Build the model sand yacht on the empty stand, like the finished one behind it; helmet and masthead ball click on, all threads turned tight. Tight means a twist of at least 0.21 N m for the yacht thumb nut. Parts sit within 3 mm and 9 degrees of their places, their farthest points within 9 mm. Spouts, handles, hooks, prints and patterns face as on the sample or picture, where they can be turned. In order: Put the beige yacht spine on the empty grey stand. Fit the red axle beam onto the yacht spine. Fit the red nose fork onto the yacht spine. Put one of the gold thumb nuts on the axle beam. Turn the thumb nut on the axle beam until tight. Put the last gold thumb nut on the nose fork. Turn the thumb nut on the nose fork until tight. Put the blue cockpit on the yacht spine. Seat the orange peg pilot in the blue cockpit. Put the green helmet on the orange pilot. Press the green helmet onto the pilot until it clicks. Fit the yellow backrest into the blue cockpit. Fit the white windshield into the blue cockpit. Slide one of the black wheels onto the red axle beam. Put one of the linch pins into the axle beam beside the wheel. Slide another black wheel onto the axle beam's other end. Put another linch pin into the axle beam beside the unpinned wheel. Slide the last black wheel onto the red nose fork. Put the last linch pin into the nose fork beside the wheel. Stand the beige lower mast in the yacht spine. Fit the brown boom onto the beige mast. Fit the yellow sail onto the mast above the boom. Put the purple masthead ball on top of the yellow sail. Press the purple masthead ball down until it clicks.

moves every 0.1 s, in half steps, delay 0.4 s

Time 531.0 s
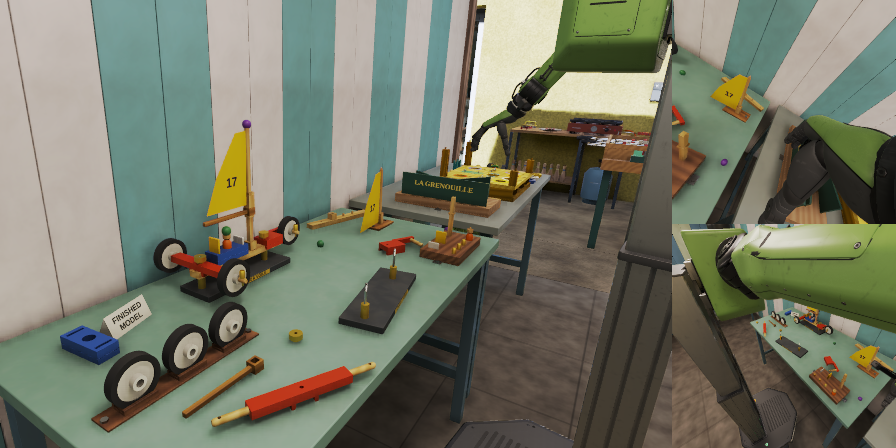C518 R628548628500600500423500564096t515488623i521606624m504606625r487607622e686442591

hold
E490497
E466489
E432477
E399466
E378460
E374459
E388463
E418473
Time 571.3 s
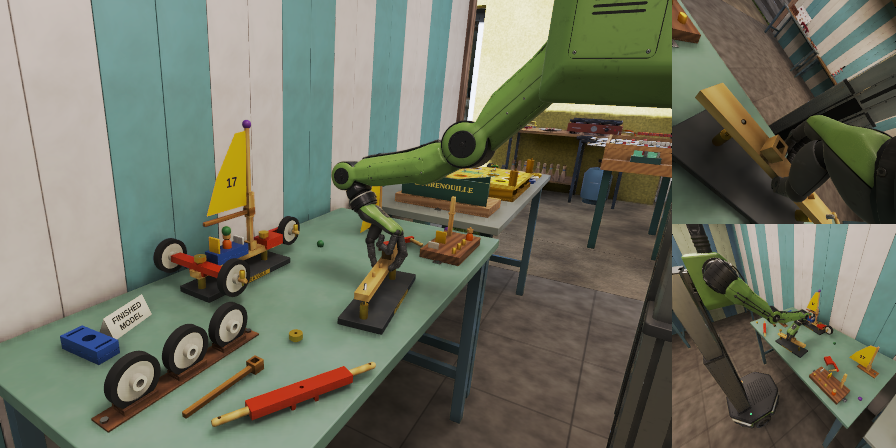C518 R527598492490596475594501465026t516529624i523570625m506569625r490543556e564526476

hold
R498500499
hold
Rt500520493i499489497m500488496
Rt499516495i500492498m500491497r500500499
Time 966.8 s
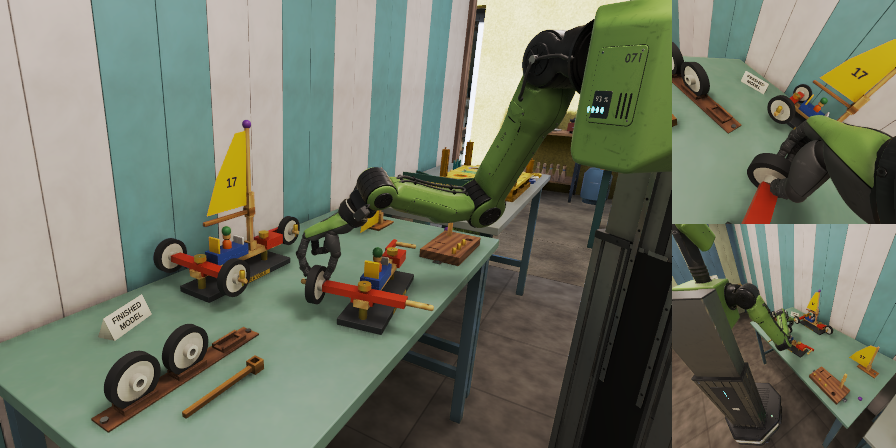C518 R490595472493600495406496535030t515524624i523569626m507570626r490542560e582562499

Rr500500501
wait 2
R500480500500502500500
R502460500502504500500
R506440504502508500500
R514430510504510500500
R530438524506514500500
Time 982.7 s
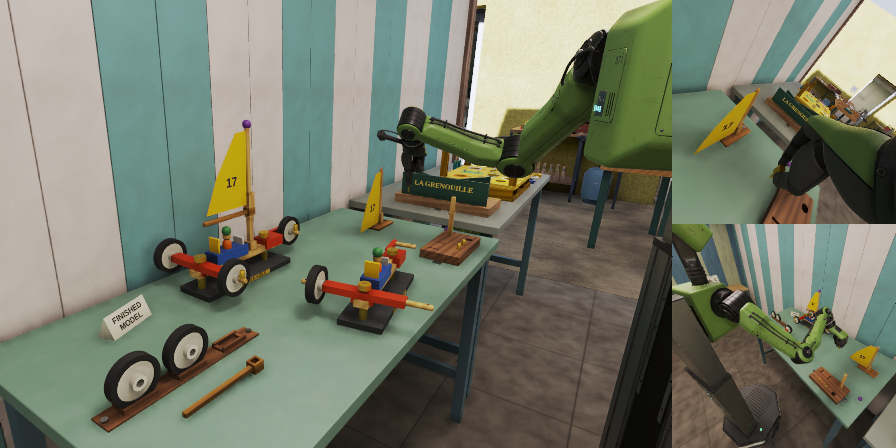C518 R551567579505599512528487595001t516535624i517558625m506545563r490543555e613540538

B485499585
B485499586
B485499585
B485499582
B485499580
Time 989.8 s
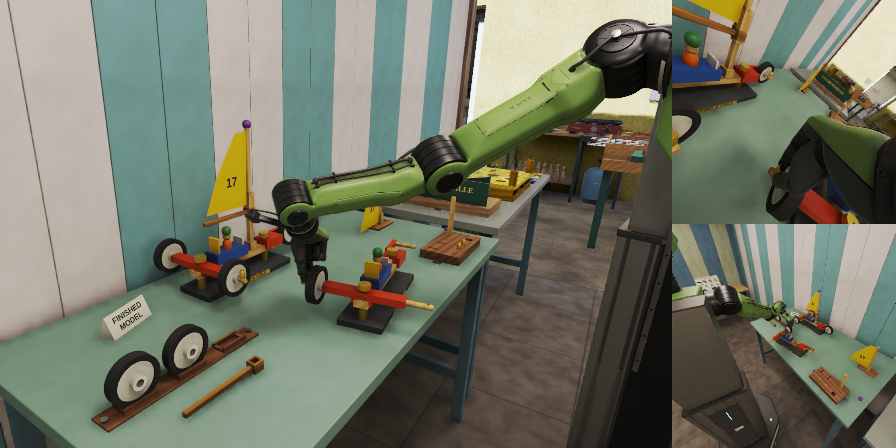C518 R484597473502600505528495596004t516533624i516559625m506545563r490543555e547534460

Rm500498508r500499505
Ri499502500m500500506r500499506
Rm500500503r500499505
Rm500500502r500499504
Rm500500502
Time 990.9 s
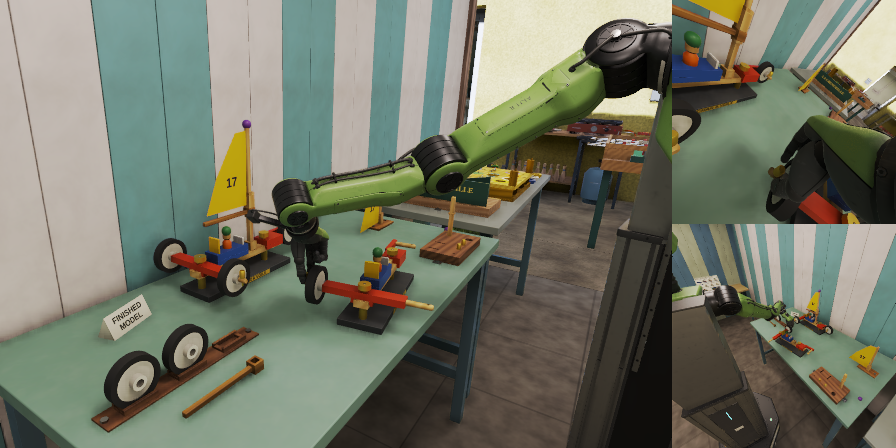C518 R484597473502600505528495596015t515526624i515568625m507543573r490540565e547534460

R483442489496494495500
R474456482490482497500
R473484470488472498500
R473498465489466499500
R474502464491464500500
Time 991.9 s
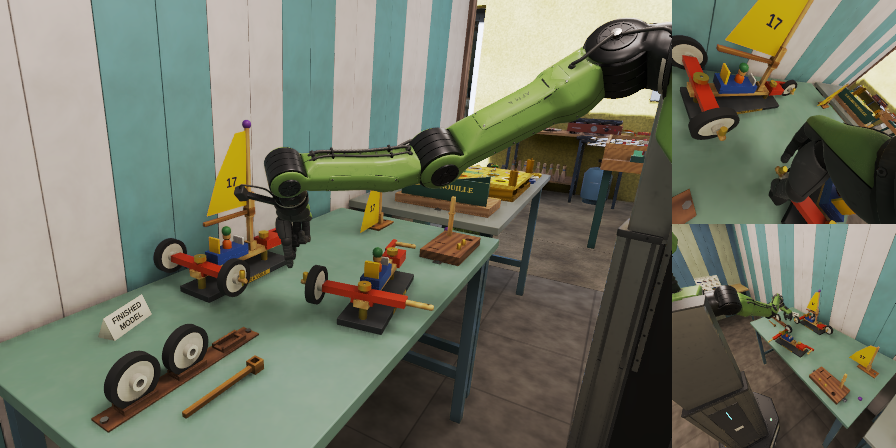C518 R476585464505600497501503600015t515526624i515568625m507544574r490540566e545530460

R486504459496462503500
R487506459498462504500
R490504459498462504500
R492504460499462502500
R493504458499464502500
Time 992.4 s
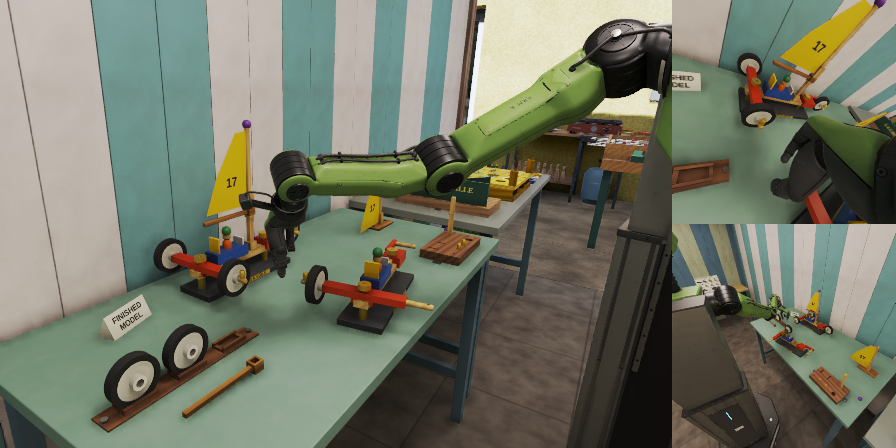C518 R471586455506600495466507594015t515526624i515568625m507544574r490540566e547534460

R494504456500464504500
R496502457502462505500
R500502457502462505500
R500500457502464505500
R503502461502468505500
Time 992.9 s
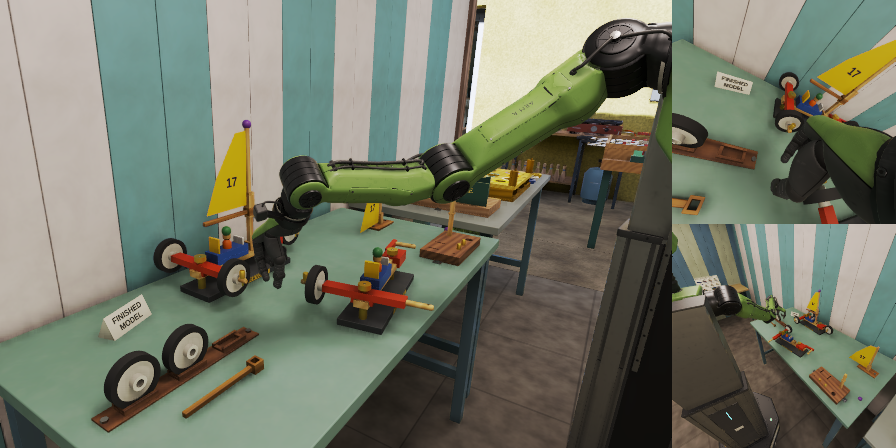C518 R469587444505600496436507577015t515526624i515568625m507544574r490540566e550537459

R503502465502472505500
R503500472503478504500
R503500481501484503500
R501500489
R500500496500498500500
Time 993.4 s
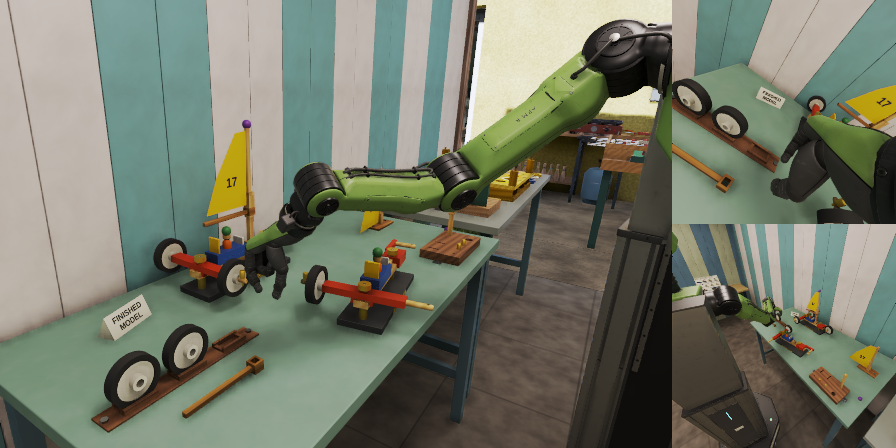C518 R469588434502600499416502555015t515526624i515568625m507544574r490540566e553542459

hold
R500500500
hold
Rt500496501i500506501m499500504
Rt499484502i500518502m499504521
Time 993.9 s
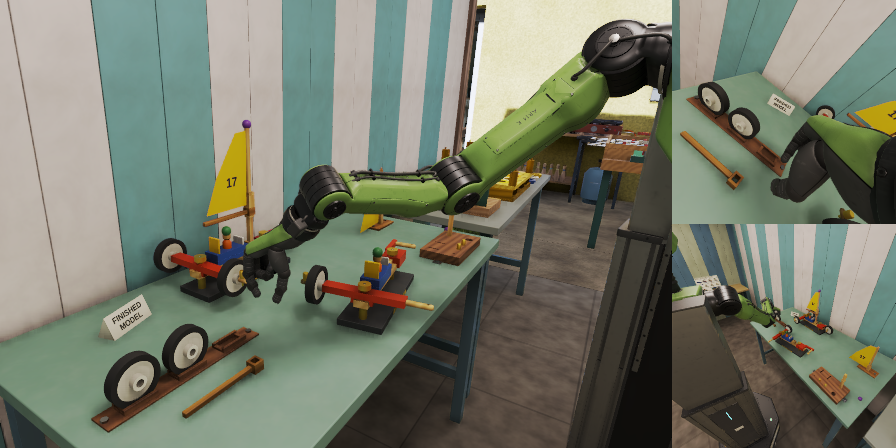C518 R469588430500600500410500544015t515526624i515568625m507544574r490540566e555543460

Rt500472501i503525501m498526543
Rt500468498i507528498m498548545
Rt501477497i508520497m499557527
Rt500488497i506512498m502536507
Rm502519500
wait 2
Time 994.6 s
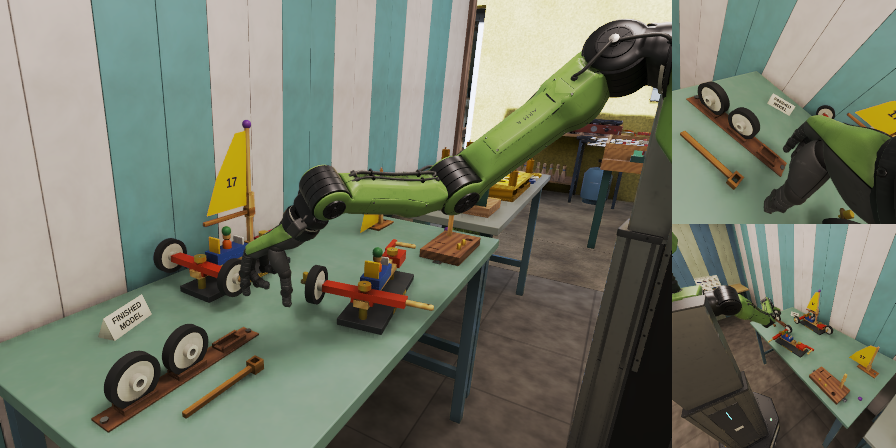C518 R469588430500600500410500544065t515500626i518594627m504566618r490540566e555543459

hold
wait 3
B503500499
B512500496
B527500491
B541499486
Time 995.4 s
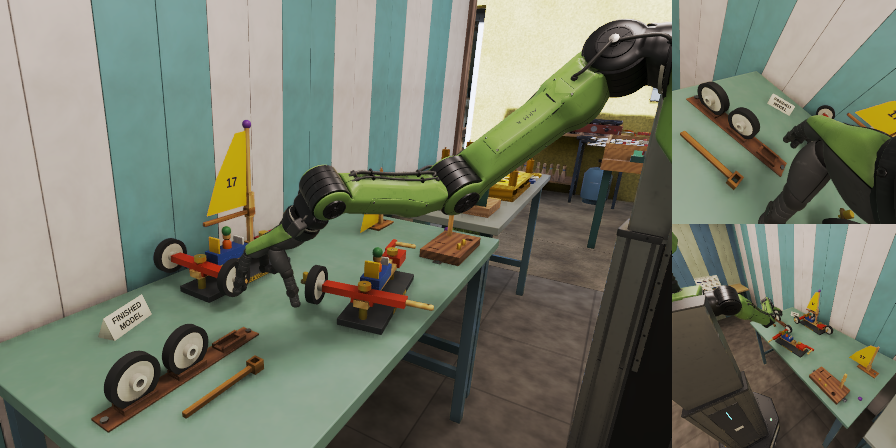C518 R469588430500600500410500544096t515488623i524606624m506606626r490540566e555543460

B552499482
B558499481
B561499481
B558499481
B552499483
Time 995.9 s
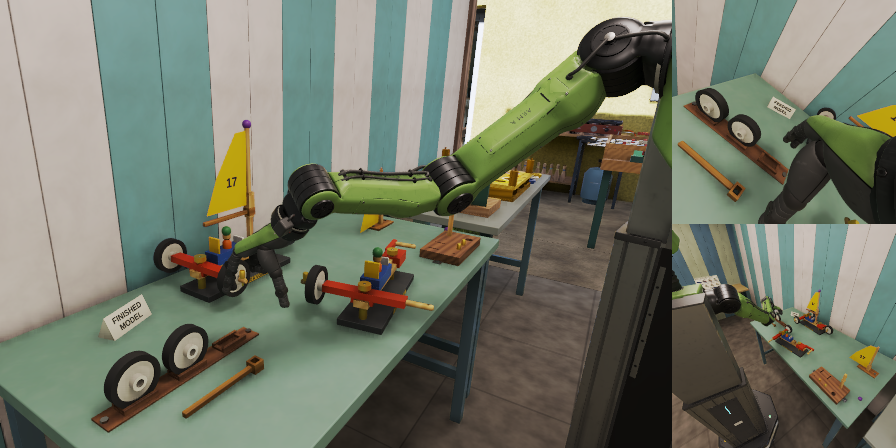C518 R463587428500600500411500546096t515488623i524606624m506606626r490540566e549543455

B541500486
B529500490
B514500495
hold
hold
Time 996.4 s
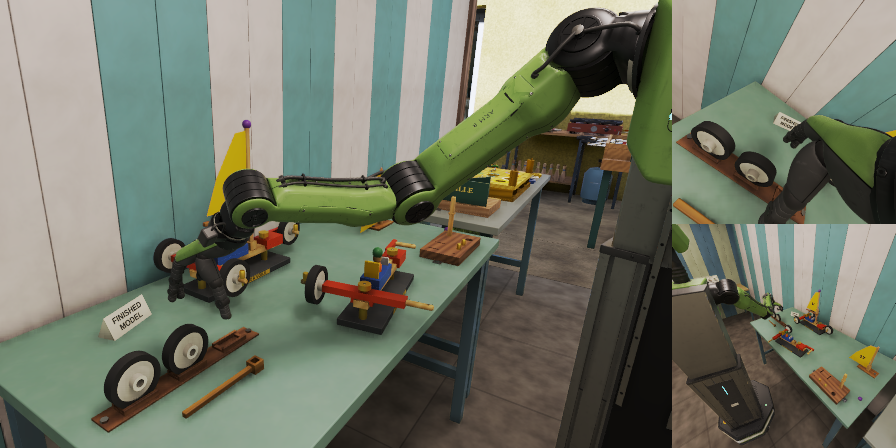C518 R443588420500600500414500552096t515488623i524606624m506606626r490540566e529543441

hold
hold
hold
hold
hold
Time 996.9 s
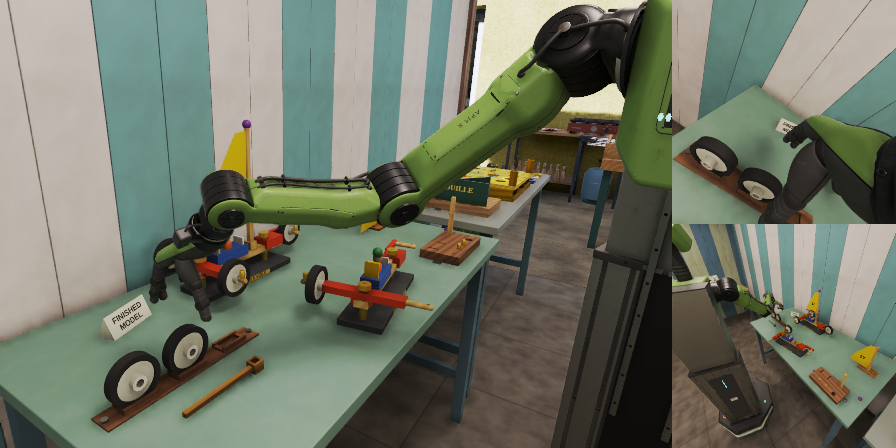C518 R436588418500600500416500554096t515488623i524606624m506606626r490540566e524543437

hold
hold
hold
hold
hold
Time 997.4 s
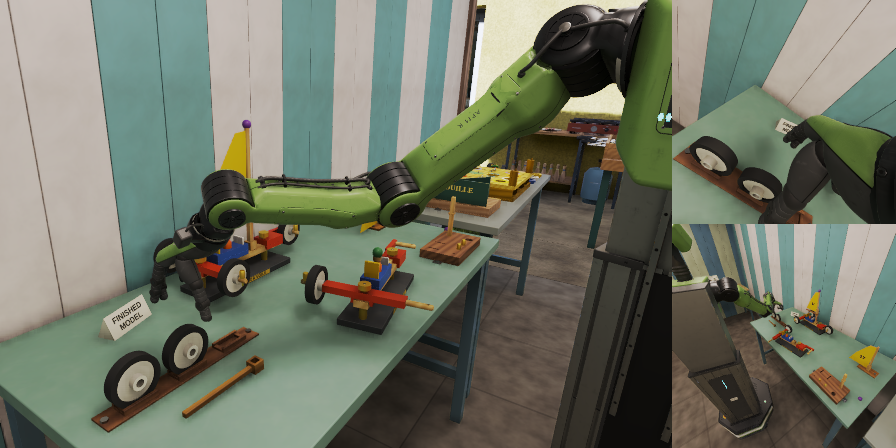C518 R436588418500600500416500554096t515488623i524606624m506606626r490540566e524543438

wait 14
Rt500510501i500493501m500496499
R502500501t500518501i500485501m500488499
Rt500516501i500486501
Rt500514500i500488500m500487500
Rt500514501i500488500m500487501
Rt500513501i500489500m500487501
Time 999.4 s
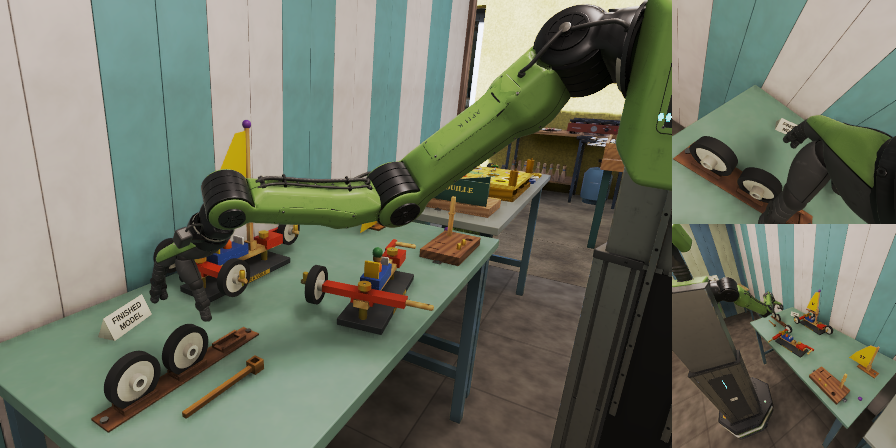C518 R435588418500600500416500554096t515490623i524604625m506605625r490540566e524543438

Rt500505500i500488500m501488500
Rt500502500i500495500m501489500
Rt500502500i500495500m500495500
Rt500503500m500496500
Rt500501500
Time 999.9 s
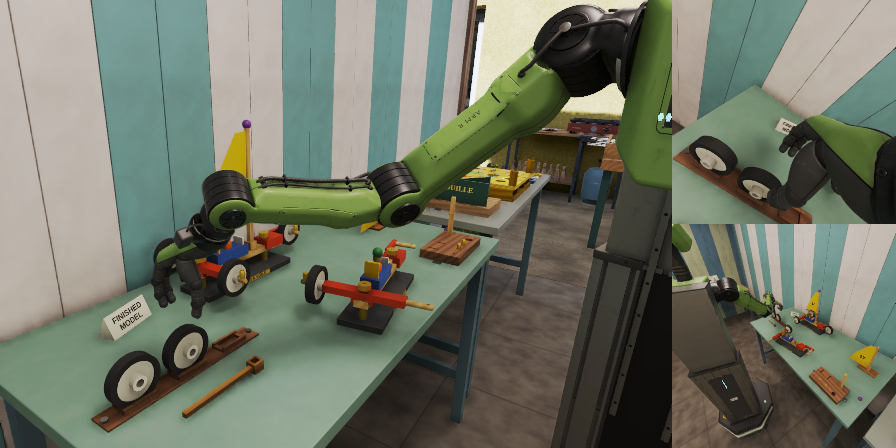C518 R436588418500600500416500554057t515513625i524583626m506587625r490540566e524543438

R500510500t500506499i499496499m500495499r500500499
R500526500497500501500t500501500i499500500m500499500r500500501
R502544501495500502500i500501500m500501500
R503554503494500504500r500500501
R503552503494500504500t500499500m500501500
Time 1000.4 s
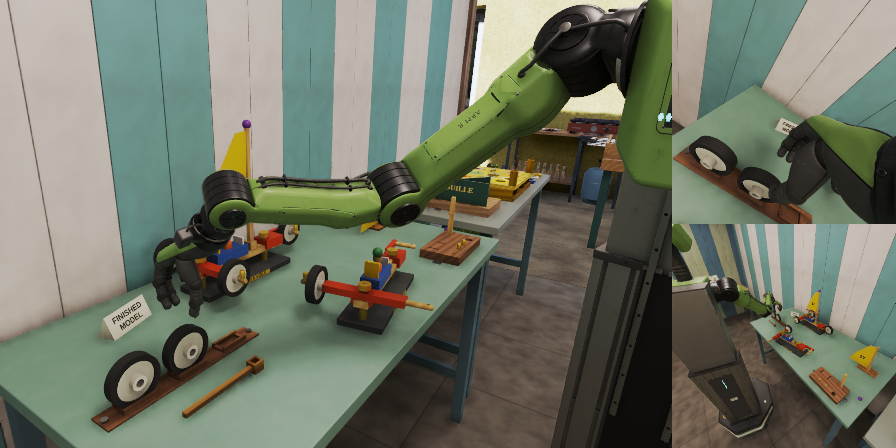C518 R436588418500600500416500554040t515519625i524574626m506574625r490540566e524543438

R501540503494500504500
R502524501
R502512501
hold
hold
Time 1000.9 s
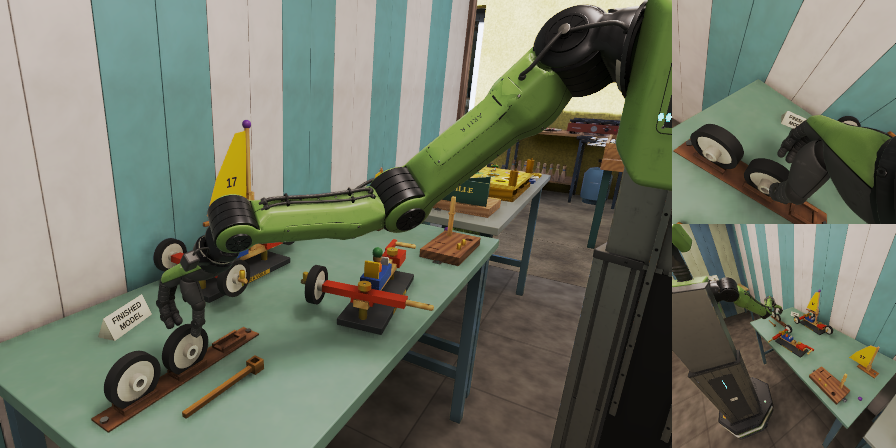C518 R436597418498600496416500554038t515520625i524574625m507574625r490540566e526546438

Rt500502500i500499500m500499500
Rt500506500i500495500m500495500
hold
Rt500505500i500495500m500495500
R500498500t500505500i500495500m500495500
Rt500504499i500498499m500498499
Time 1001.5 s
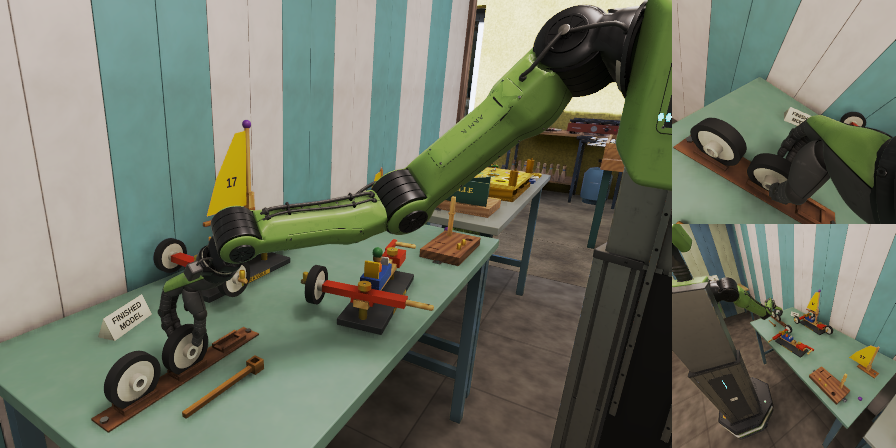C518 R436602418497600494416500554038t515520625i524574625m506574625r490540566e527546437

Rt501510498i499495499m500495499r500500498
Rt500503499i500498500m500498500r500500499
Rt501508498i499495499m500495499r500500498
Rt499496501i500502501m500501501r500500501
Ri500501501m500500501
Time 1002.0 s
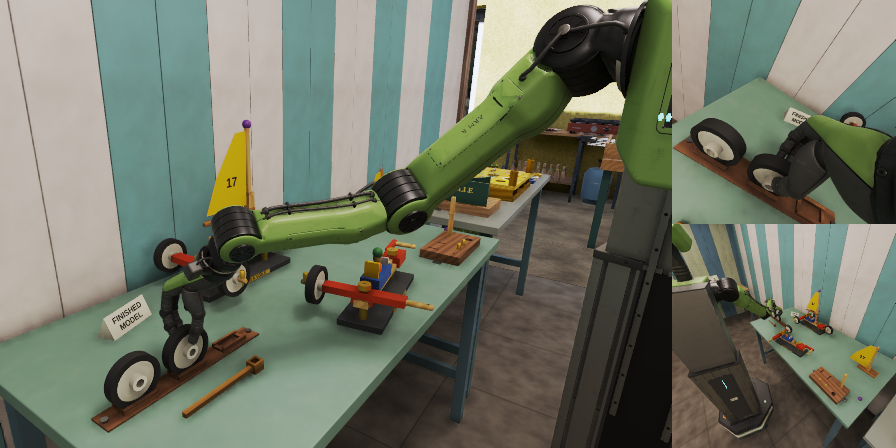C518 R436602418497600494416500554022t515529624i524566625m506566625r490540566e527546438

Rt499499502i501498501m500497501
Rt500503501i501495500m500495500
Rt500505500i500494500m500494500
Rt500506500i500494500m500494500
Rt500501500i500494500m500499500
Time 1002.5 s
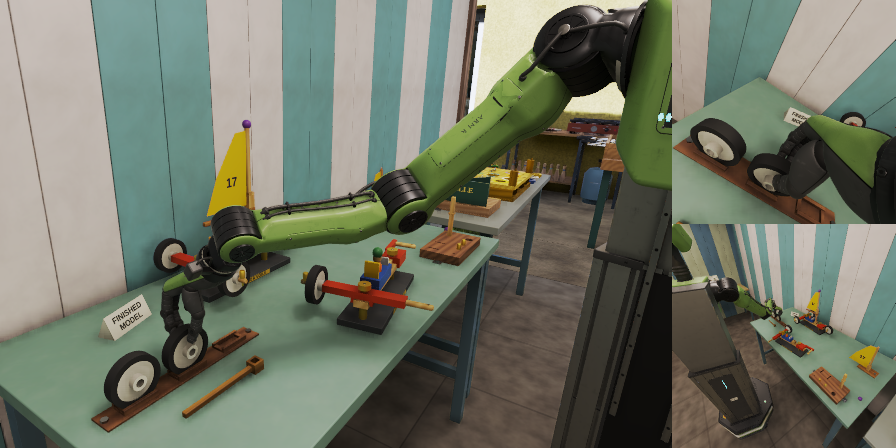C518 R436602418497600494416500554017t515532624i523565625m506564625r490540566e527546438

Rt501507498i499497499m500498499
Rt502515494i498495497m499495496r500500497
Rt503522491i498492496m499491495
Ri498490496m499490495r500500497
Rt502519493r500500497
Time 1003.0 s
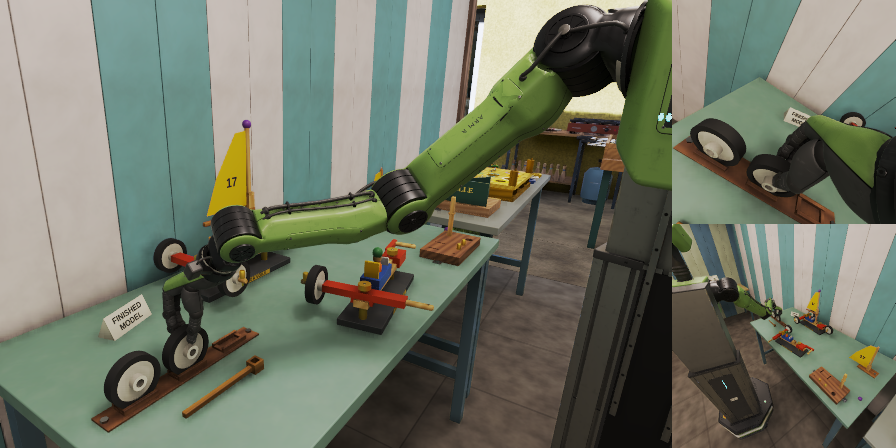C518 R436602418497600494416500554010t515533626i524558626m507558626r490540566e527546438

Rr500500497
Rr500500497
Rr500500497
R501492498
R501482498503500499500r500501498
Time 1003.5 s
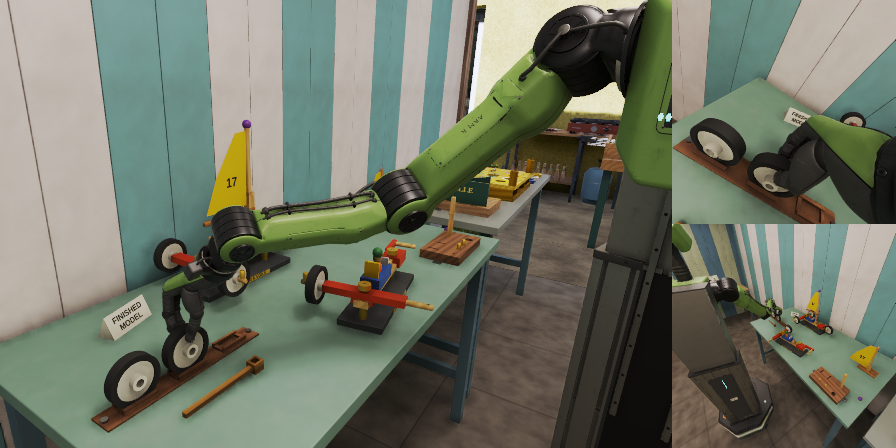C518 R436602419497600494416500554007t515536624i523559625m506558625r490540562e527546438

R499474497503500497500
R499474497503500497500
R499472497503500497500t501518493r500501499
R498472499503500497500
R500466500503500499500
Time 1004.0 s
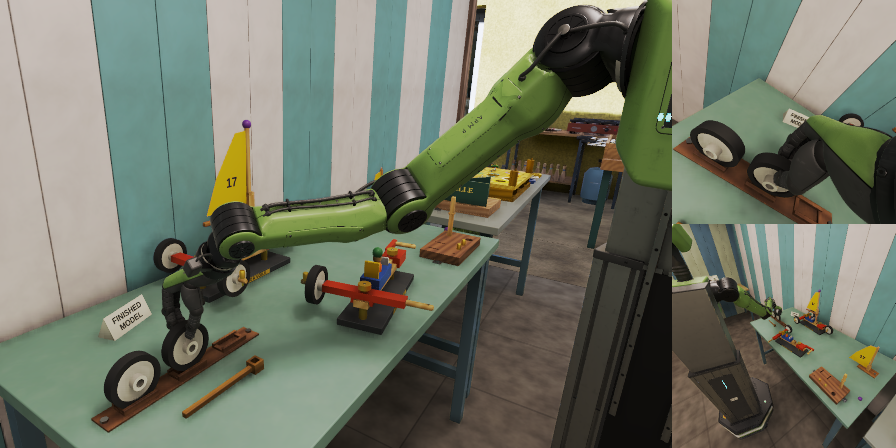C518 R436600418497600495416500554007t515536624i523558625m506558625r490541558e527546438

R501458498504502501500r499501499
R505442498503502503500
R512426498504502506500
R522414500505500509500
R530408501507500509500
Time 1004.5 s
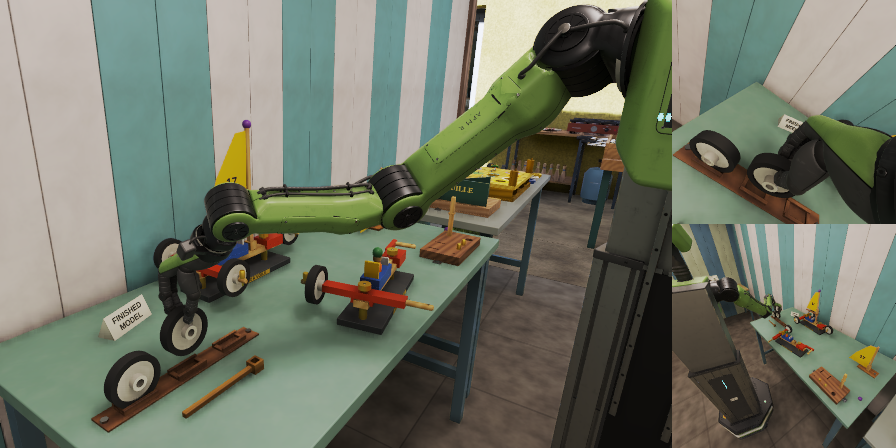C518 R436593418499600498416500554007t515536624i523558625m506558625r490542557e525544438

R539410500507498509500
R546412497506498511500
R555418496507498509500
R562424496507496509500
R559434497507496509500
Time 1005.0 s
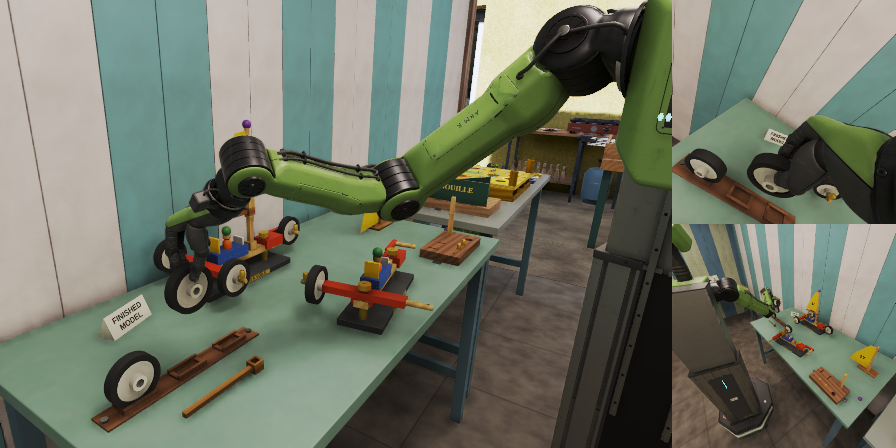C518 R441571418492600504417491554007t515536624i523558625m506558625r489543556e525543444

R556446498505496509500
R548460497504496506500
R537472498503496503500
R522484498502498501500
hold
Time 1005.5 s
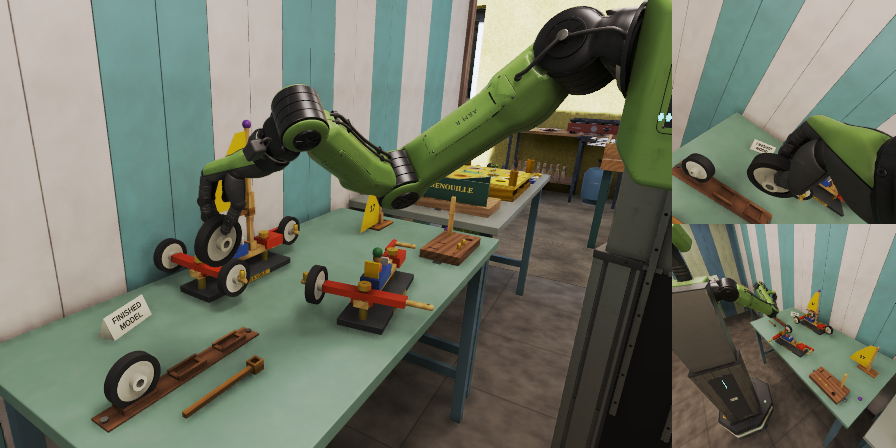C518 R455551418481598509416479551007t515536624i523558625m506558625r489543556e527540454

hold
hold
hold
R500498500 B500500499
B499500493
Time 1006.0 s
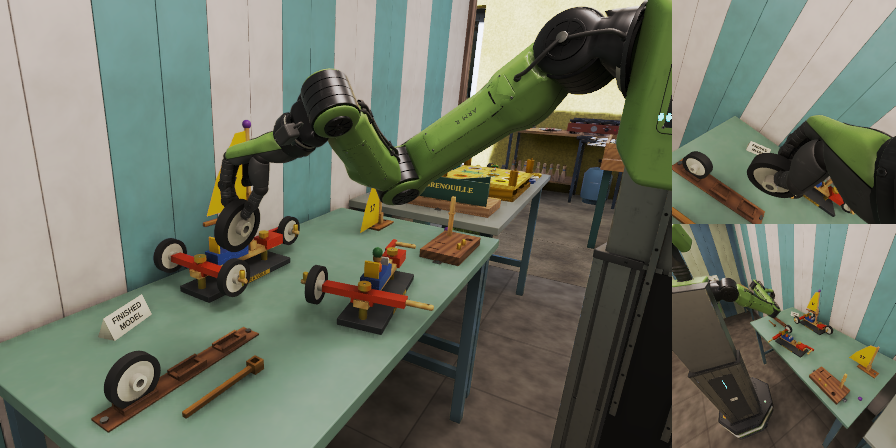C518 R462545418479597511416476549007t515536624i523558625m506558625r489543556e527539457

B497500481
R501500503 B495500467
B493500455
B491500445
R501498502500500500500 B489501436
B488501429
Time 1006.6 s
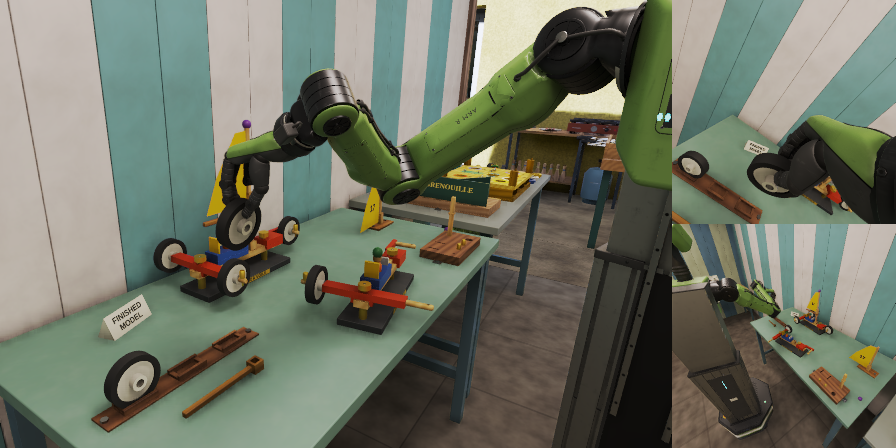C518 R462546421479597512417476551007t515536624i523558625m506558625r489543556e529539459

B488501425
B488501423
B488501421
B488501423
B488501427
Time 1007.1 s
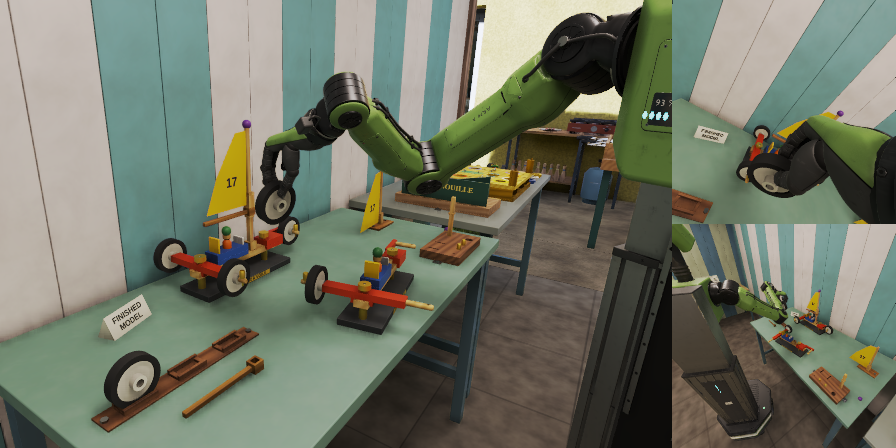C518 R473546459482597516430476567007t515536624i523558625m506558625r489543556e547539482

B489501433
B490501441
B492500450
R500500498 B494500462
Rt501517494i499489496 B496500473
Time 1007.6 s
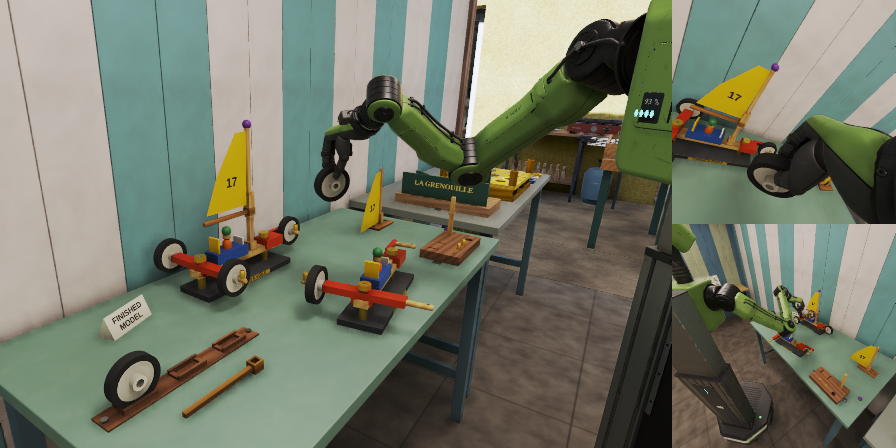C518 R497546499487597520449476583007t515536624i523558625m506558625r489543556e577539504

B498500486
R497498497
hold
hold
hold
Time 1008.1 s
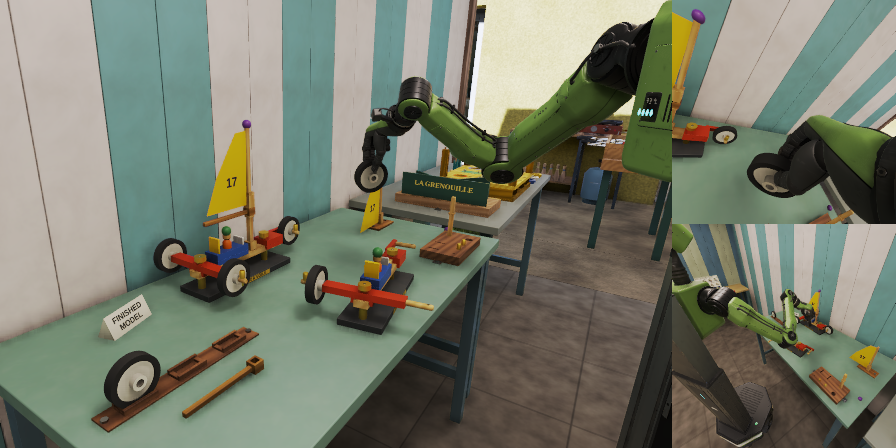C518 R522546525491597522466476591007t515536624i524558625m506558625r489543556e597539513

hold
R517500507504502501500
R534504514511504501500
R548514511515500501500
R558528502515492499500
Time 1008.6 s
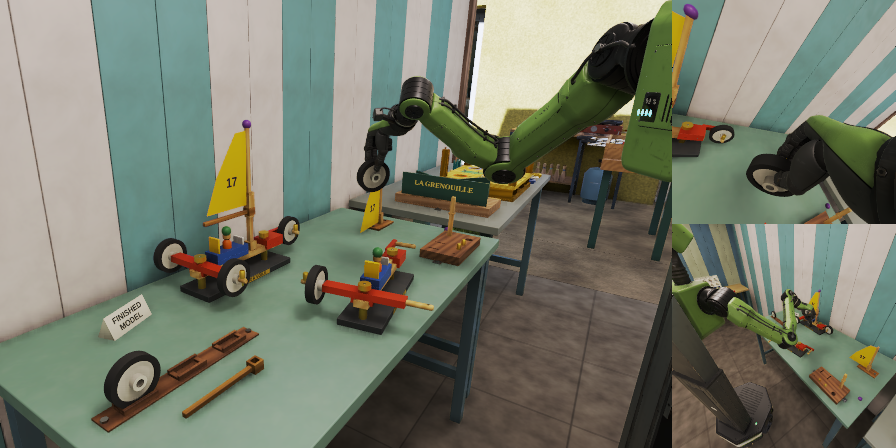C518 R523545526491597522466476591007t514536624i525557625m506558625r489543556e598539513

R561550480510484492500
R558568460502478487500
R552578447495474485500
R548580442491474484500
R548578436486474484500
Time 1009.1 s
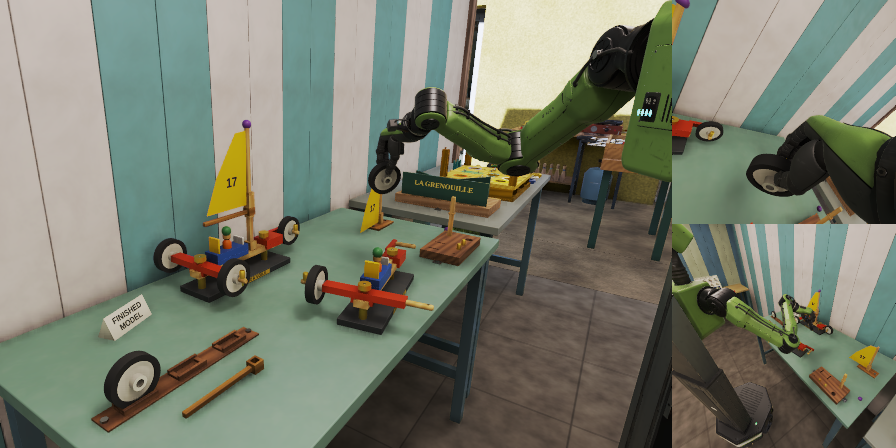C518 R530548528490595530467469589007t514536624i525557625m506558625r489543556e610535520

R547574432484474484500
R548572429482476485500t503518493
R549570427480476485500
R548566423479476488500
R548560421478476490500
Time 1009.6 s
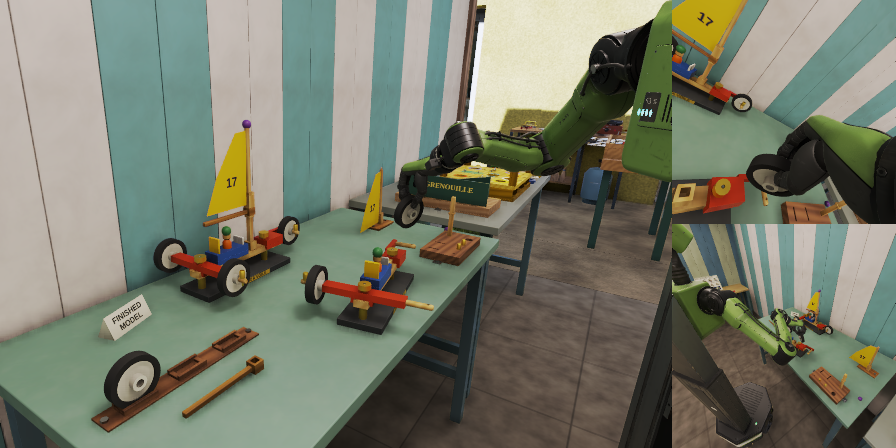C518 R546568515496597525443477579007t514536624i525557625m506558625r489543556e627536520

R548556417478478490500
R549552412477478493500
R545546407475478496500
R540540405475478500500
R532532399475478506500
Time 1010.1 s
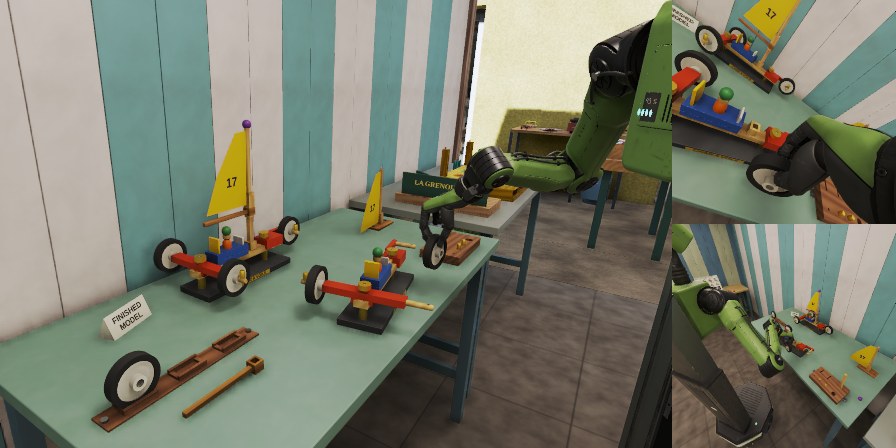C518 R558584497503599510426496568007t515536624i525557625m506558625r489543556e642543511

R522524394476480510500
R498514393477482518500
R476502401481486525500
R451492423485490526500
R439486451491494524500
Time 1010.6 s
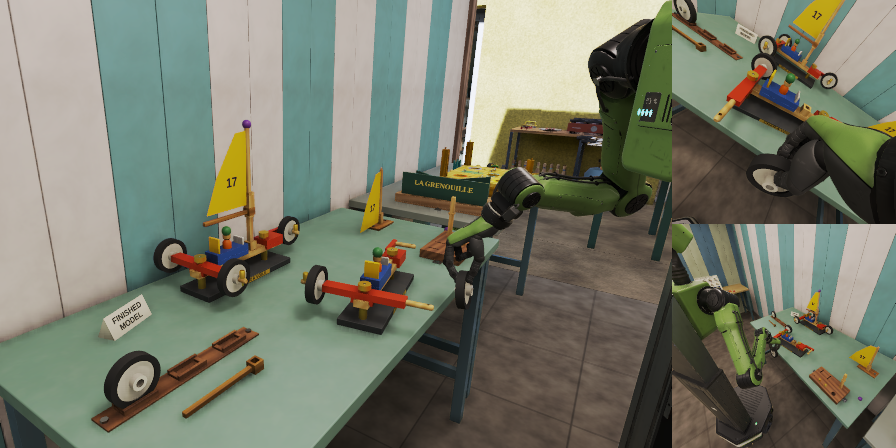C518 R570597471506599488413511548007t515536624i525557625m506558625r489543556e659551490

R444486476496498518500
R460488492497500511500
R478492497
R493496498499500503500
hold
